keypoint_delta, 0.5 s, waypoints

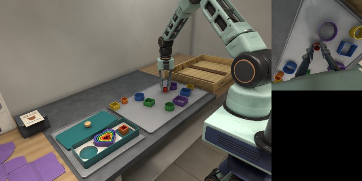R 159 496 1033, 1 100 -1, 100 -1 -1, 27. Base. Camera 535, -2 44 90, 100 6 0

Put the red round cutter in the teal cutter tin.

R497454496509500499489500500
